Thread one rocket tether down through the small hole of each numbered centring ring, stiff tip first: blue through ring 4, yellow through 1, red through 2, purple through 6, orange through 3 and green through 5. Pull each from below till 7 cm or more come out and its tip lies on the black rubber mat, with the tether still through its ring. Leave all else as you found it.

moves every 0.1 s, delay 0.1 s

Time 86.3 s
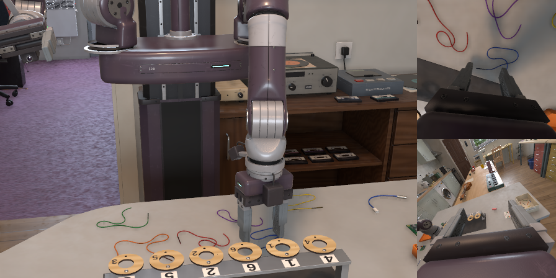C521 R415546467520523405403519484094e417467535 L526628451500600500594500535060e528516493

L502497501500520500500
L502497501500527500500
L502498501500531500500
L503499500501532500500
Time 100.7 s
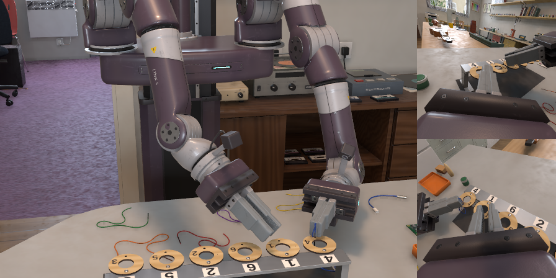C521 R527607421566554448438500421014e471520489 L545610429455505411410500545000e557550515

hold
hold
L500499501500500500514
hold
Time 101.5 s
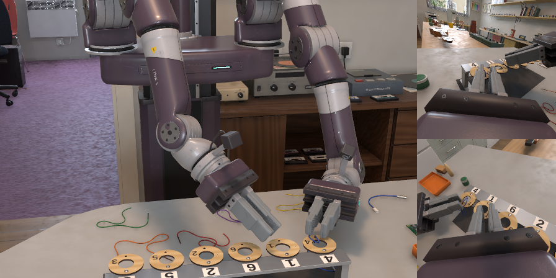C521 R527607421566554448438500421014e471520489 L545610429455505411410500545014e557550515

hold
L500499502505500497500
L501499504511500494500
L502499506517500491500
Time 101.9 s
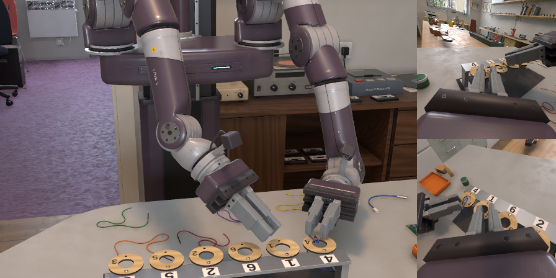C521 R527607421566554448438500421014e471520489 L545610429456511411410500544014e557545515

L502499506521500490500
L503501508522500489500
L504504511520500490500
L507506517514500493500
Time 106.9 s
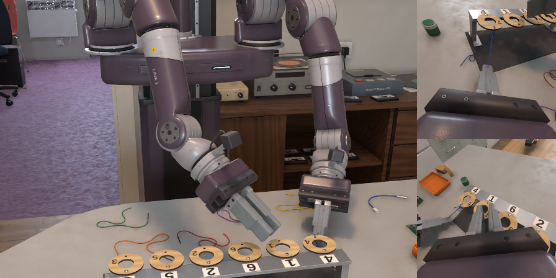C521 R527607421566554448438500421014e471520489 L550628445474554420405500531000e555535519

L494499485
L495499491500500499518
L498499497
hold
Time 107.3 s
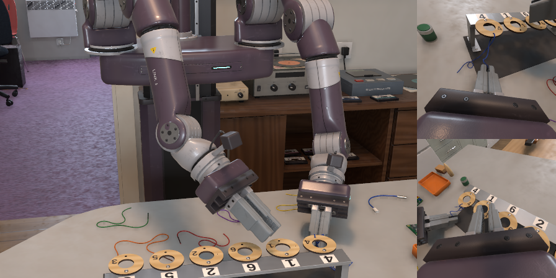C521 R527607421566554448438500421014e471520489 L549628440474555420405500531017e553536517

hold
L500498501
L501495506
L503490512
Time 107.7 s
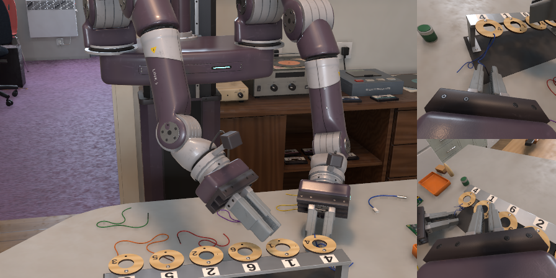C521 R527607421566554448438500421014e471520489 L549628441474555420405500531018e553535517

L505485519
L506482523
L506483520
L504488514
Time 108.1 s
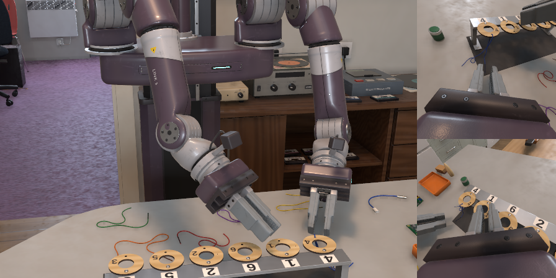C521 R527607421566554448438500421014e471520489 L552621449474554420405501531018e555527522

L502494508
hold
L499499501
hold
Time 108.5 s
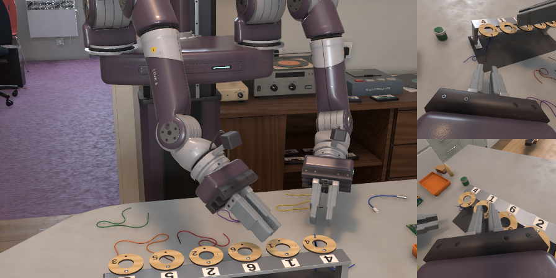C521 R527607421566554448438500421014e471520489 L552620451474555420405500531018e556525523

hold
hold
hold
hold
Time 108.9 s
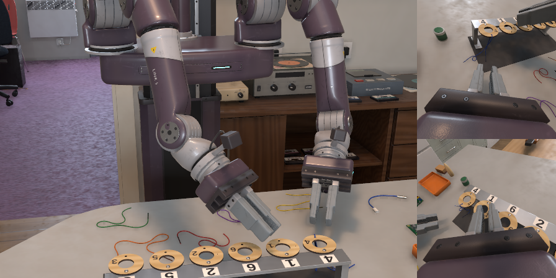C521 R527607421566554448438500421014e471520489 L552620451474555420405500531018e556525523

hold
R499497503505504499540 L501488504500501501496
R500496507510509499540 L504477507501501502500
R503495514515516499537 L516464512501502502500
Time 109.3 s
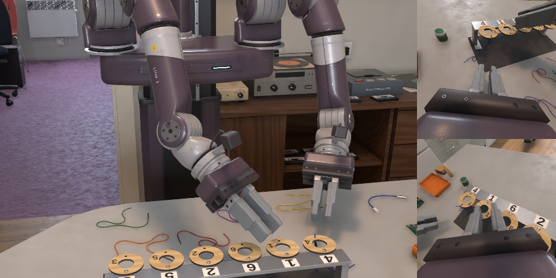C521 R527607422564556448435504424038e471519489 L553617452473554421405499532014e556524523

R505495521519523500500 L530459516500503503500
R508496527521526500500 L545463516499504503500
R511498530521527500500 L553472513498505503500
R513500532522526498500 L552482508497507501500
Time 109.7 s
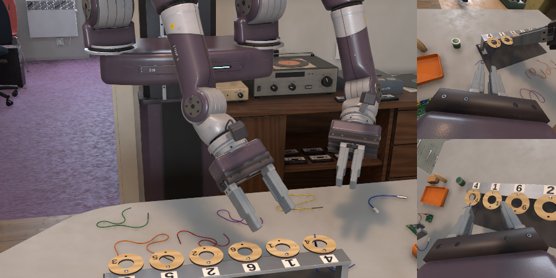C521 R530605431548570447415523453060e478511495 L567602458468553422407496536014e564512529

R513502532523525497500 L545489503497508499500
R511502528521521496500 L529494500497507498500
R510501524518518496500 L513496498498505498500
R508501522515516496500 L505497497499504498500
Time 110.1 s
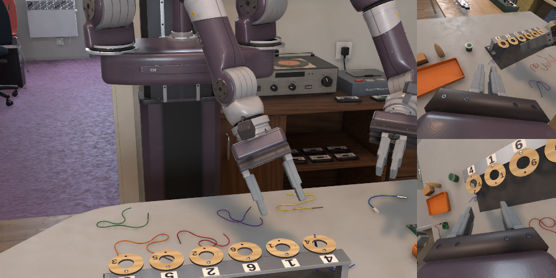C521 R536607444535584458407537497060e485506503 L584598459459550424411498546014e577514531

R508501520513514497500 L502498498
R507501518511513499500
R507502517511513499500
R507502517511514499500
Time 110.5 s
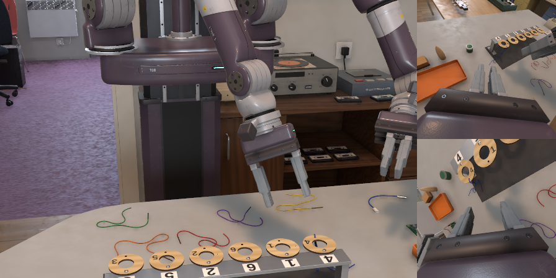C521 R539608451531589467410539522060e488505505 L584598458458550424412499548014e578514531

R509503522513518499500
R512505530516523500500
R514507533517527501500
R515510535517529503500
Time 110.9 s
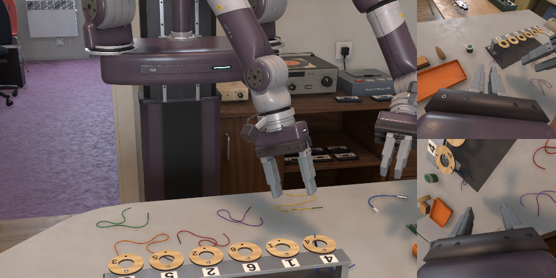C521 R544610463522595479424530557060e494507508 L584598458458550424412499548014e578514531

R515511534515530504500
R514512534513530505500
R514515533512530506500
R514518532510530506500
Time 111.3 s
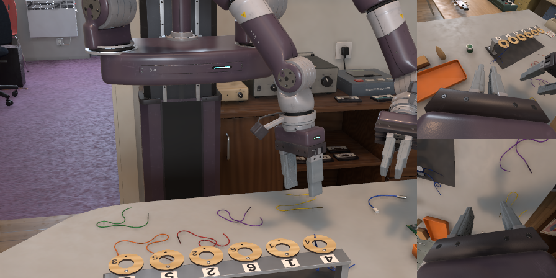C521 R550615475510599491451513586060e500512511 L584598458458550424412499548014e578514531

R512522528507526506500
R509525523505520505500
R505523515503511503500
R502517508
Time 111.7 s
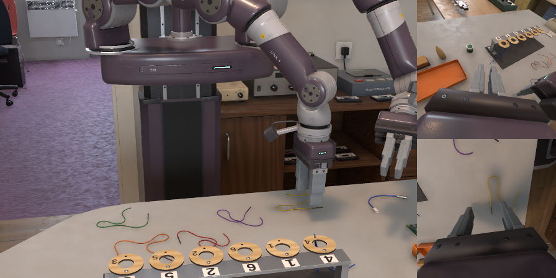C521 R556626487500600500483500599060e507528515 L584598458458550424412499548014e578514531

R500509502
R499503501
hold
R499499501500500500500
hold
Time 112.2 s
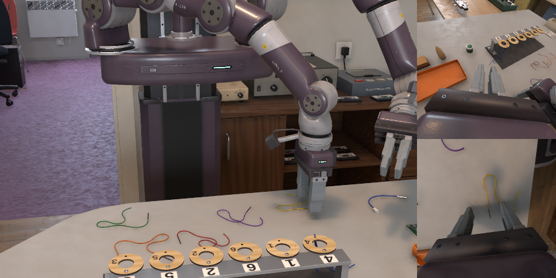C521 R556629487500600500483500599060e508531515 L584598458458550424412499548014e578514531

hold
R499499500500500500460
R499500501500500500460
R499501503499500500460
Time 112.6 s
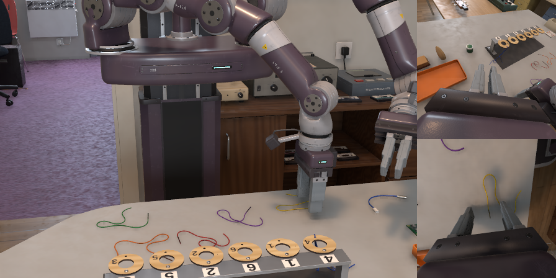C521 R556629487500600500483500599060e508531515 L584598458458550424412499548014e578514531

R499502504
R499502503
R499503502500500500471
R499504501
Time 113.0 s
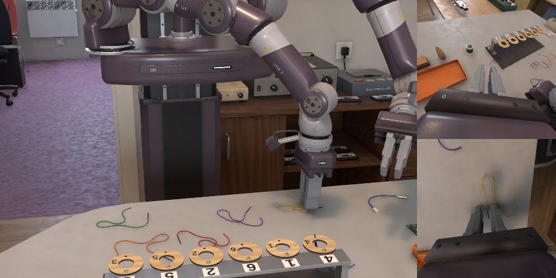C521 R556630488499600499484500599013e508532516 L584598458458550424412499548014e578514531

R498504501
R498503501
R499503501
R499503501
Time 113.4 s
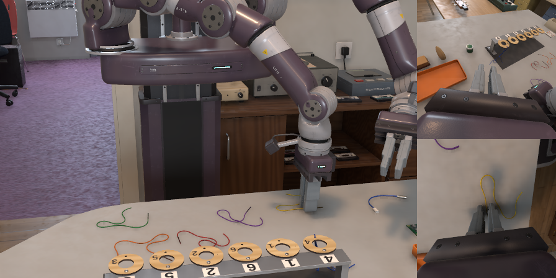C521 R556632488499600499484500599013e508534516 L584598458458550424412499548014e578514531

R499503501
R499499501
hold
hold
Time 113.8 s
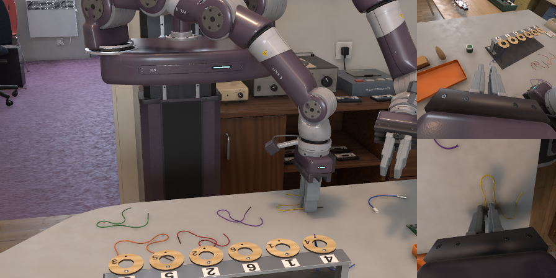C521 R556633488499600499484500599013e508534516 L584598458458550424412499548014e578514531

hold
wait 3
R499500501500500500487
hold
hold
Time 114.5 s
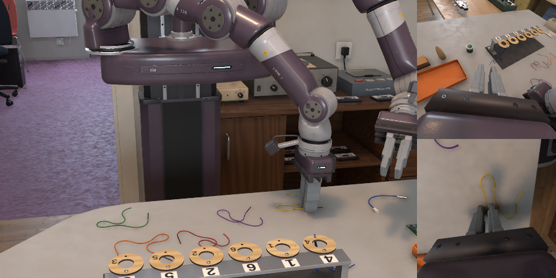C521 R556633488499600499484500599000e508534516 L584598458458550424412499548014e578514531

hold
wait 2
R498492500
R497483498500498499500
R495474493498489496500
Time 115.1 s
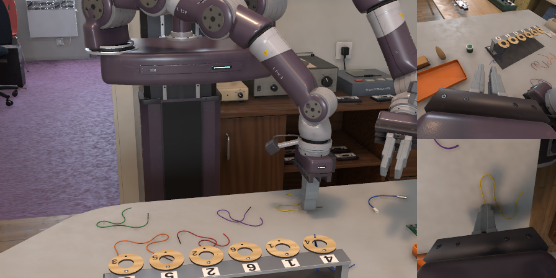C521 R556631488500600499483501599000e508530516 L584598458458550424412499548014e578514531

R493470489495479493500
R491470485492473491500
R490474483490470491500
R489478481488470492500
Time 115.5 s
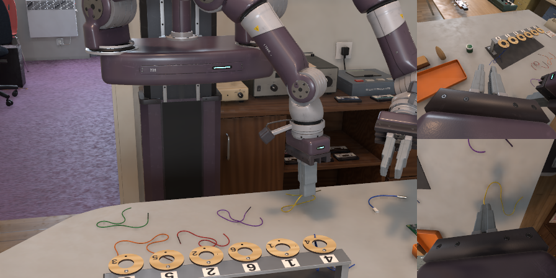C521 R553619482512599492454512588000e502514514 L584598458458550424412499548014e578514531

R489481479486471492500
R489484478483472493500
R489485477481472495500
R488486477480473496500
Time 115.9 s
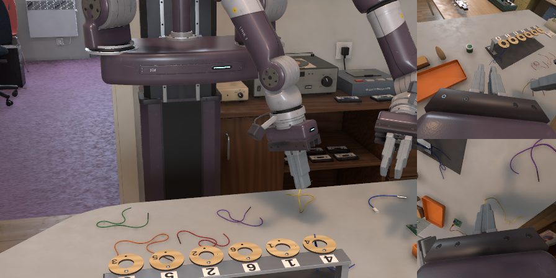C521 R550612474526594480428533561000e497506513 L584598458458550424412499548014e578514531

R488488477479474497500 L498499501
R490490479480478498500 L494500500501499501500
R490492481481481500500 L489500499502498502500
R489493480480483500500 L483501495503498502500
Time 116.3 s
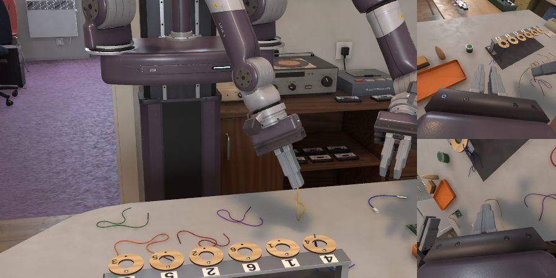C521 R545607464541584464414549514000e489503511 L583598458458551424412498547014e577514530

R488493478478482500500 L472502486503501501500
R488492475475480500500 L462505476503503500500
R487493472474479498500 L458506470501504499500
R487493471474479496500 L458507469500504498500
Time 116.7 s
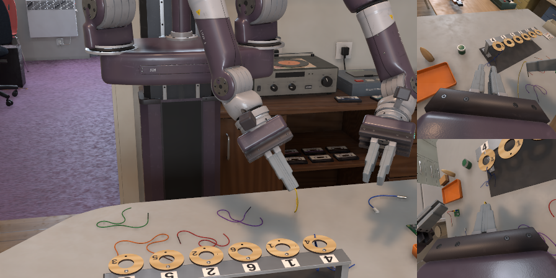C521 R540604454553569451415546473000e484506507 L571600450456553427413495549014e570515523

R487494471474480494500 L459507468499504498500
R488495471473481493500 L462508468499504498500
R488497472472483492500 L467509471499503497500
R489497474471485492500 L474509476
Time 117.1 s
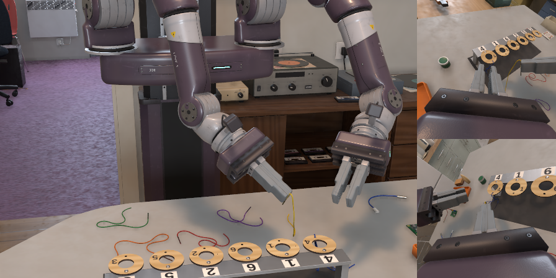C521 R535602441572545447432533435000e475517498 L554604436454554430416498554014e561520515

R491498478471489493500 L483508483499499498500
R492499480473494495500 L491506491
R493501480479499495500 L497502497
R495502481485501495500
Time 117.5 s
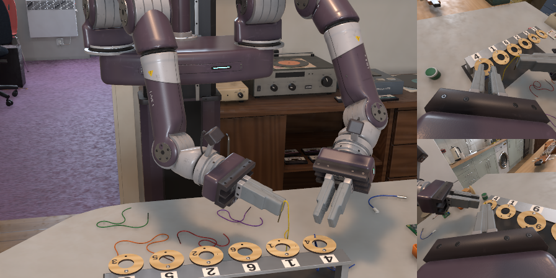C521 R532602431582517445443508418000e469534493 L548608430455555429416500554014e558523512

R497503486491501496500 L500499501
R498502493495501498500e495522506
R499501498497501499500e497514507
R499499500
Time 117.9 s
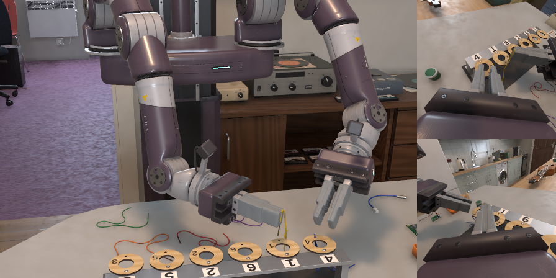C521 R531603426582506443443500418000e467542494 L548608430455555429415500553014e558524512

hold
hold
hold
hold
hold
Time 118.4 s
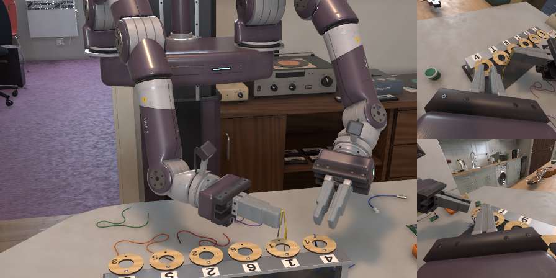C521 R531603425582506443442499418000e467542494 L548608430455555429415500553014e558524512

hold
R501499501
R502499501
R501500501
R500502501
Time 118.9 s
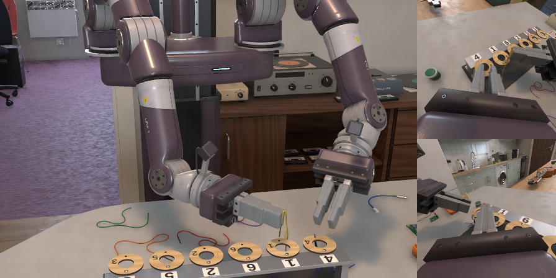C521 R531603425582506443442499418000e468543494 L548608430455555429415500553014e558524512

R499503501
R499503501
R499503501
R499503501
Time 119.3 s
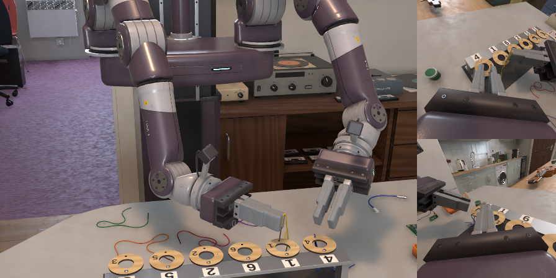C521 R531605425582506443443500418000e468544494 L548608430455555429415500553014e558524512

R499503501
R499503501
R499504501
R499504501
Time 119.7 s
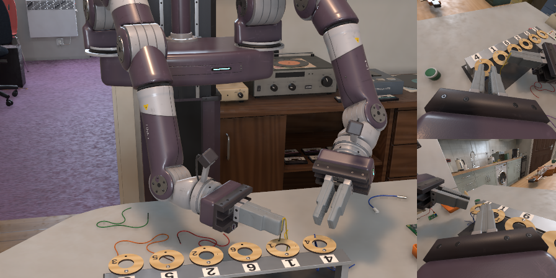C521 R531607425582506443443499418000e468546494 L548608430455555429415500553014e558524512

R499504501
R498504502
R498504501
R499502501
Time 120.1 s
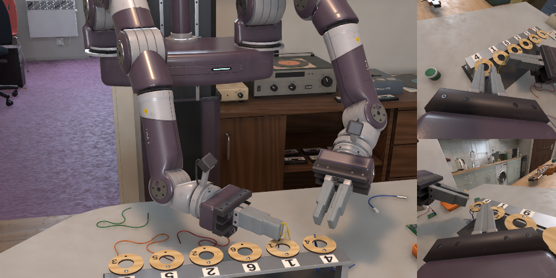C521 R531609426582506443443500418000e467548494 L548608430455555429415500553014e558524512

R499501501
hold
hold
hold
R500498501500500500514
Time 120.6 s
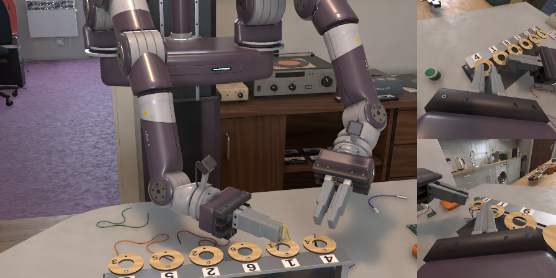C521 R531610426582506443442500418000e467549494 L548608430455555429415500553014e558524512

hold
hold
hold
hold
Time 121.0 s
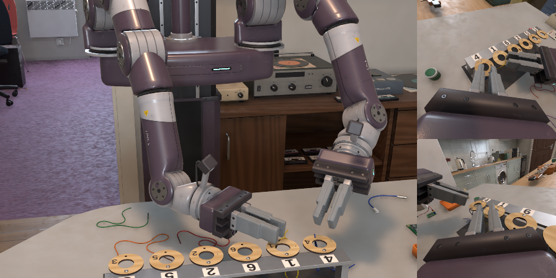C521 R531610426582506443442500418014e467549494 L548608430455555429415500553014e558524512

hold
R498499501502500503500
R496500503506500508500
R494500505510500514500
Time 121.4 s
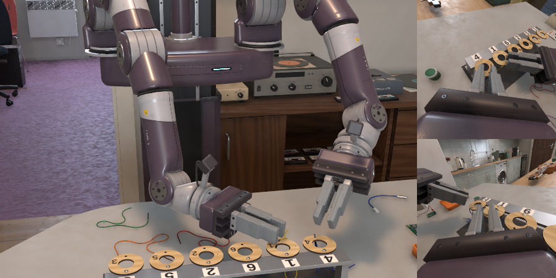C521 R531610426581510443442500418014e467545494 L548608430455555429415500553014e558524512

R494500505513500518500
R493501506514500520500
R490503507514500519500
R485505510510500514500
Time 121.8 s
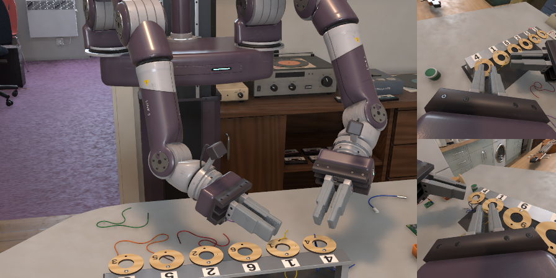C521 R529610427576536446442500418014e468532493 L548608430455555429416500553014e558524512

R480506514
R479504515
R482499513
R488496509
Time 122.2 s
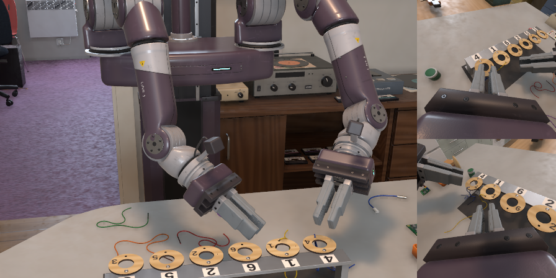C521 R520613433571550450442500419014e465524494 L548608430455555429416500554014e558524512

hold
hold
hold
hold
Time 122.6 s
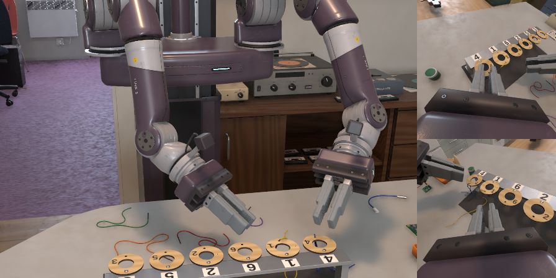C521 R518612434571550450442500418014e464523495 L548608430455555429415500553014e558524512

hold
R500500500498500496509
R501502498494500492500
R503505496490500487500
